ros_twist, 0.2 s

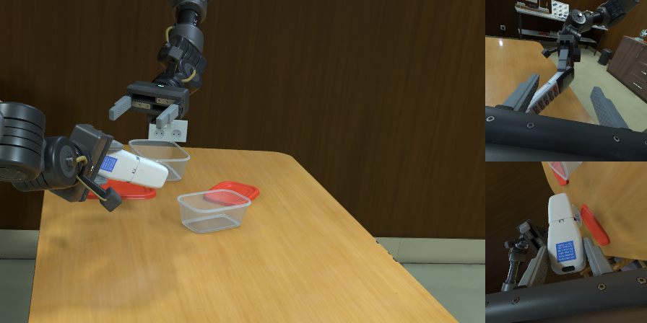R 361 -68 131, 0 97 -24, -27 -23 -93, 53. L 361 48 186, 0 -98 -18, -100 0 0, 80. Camera 825 -1073 474, -22 94 -28, 96 26 11

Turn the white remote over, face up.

right_twist: {linear: {x: -0.001, y: -0.002, z: 0.050}, angular: {x: 0.23, y: 1.16, z: -0.22}}
right_gripper: {position: 0.043}
left_twist: {linear: {x: 0.000, y: 0.000, z: 0.000}, angular: {x: 0.00, y: 0.00, z: 0.00}}
left_gripper: {position: 0.080}
